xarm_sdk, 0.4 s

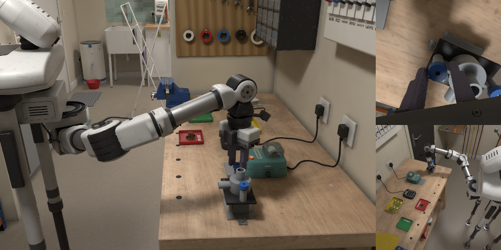R 733 -299 120, 1 0 -100, 46 -89 0, 32. Base. Camera 424 -1111 597, 18 91 -38, 98 -20 -1
arm.set_servo_cartesian([732.6, -299.0, 119.9, -180.0, -0.4, 27.4])
arm.set_gripper_position(247)
base.move(0.0, 0.0, 0.0)

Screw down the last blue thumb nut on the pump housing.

arm.set_servo_cartesian([733.4, -298.8, 119.4, -180.4, 0.0, 84.2])
base.move(-0.1, 0.0, 0.0)
